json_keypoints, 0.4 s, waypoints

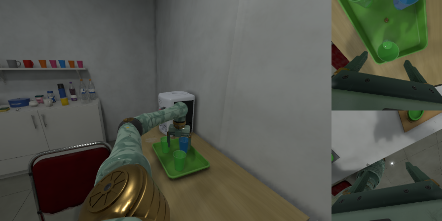R 324 -335 236, 0 -1 -100, -4 -100 1, 102. L 315 715 153, 1 -2 -100, 91 -41 2, 102. Base. Head 79 18. Camera 123 92 569, 17 94 -30, 98 -18 0
{"right": {"points": [323.3, -333.7, 355.6, 326.5, -274.4, 234.8, 321.0, -396.2, 236.5]}, "left": {"points": [314.3, 717.2, 272.8, 371.1, 690.3, 153.8, 259.6, 739.7, 151.9]}, "base": [0.0, 0.0, 0.000], "head": [1.386, 0.309]}

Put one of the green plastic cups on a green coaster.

{"right": {"points": [323.1, -333.8, 355.6, 326.3, -274.6, 234.8, 320.8, -396.4, 236.5]}, "left": {"points": [319.1, 716.0, 214.4, 376.8, 690.5, 95.4, 264.8, 738.8, 93.3]}, "base": [0.0, 0.2, 0.000]}
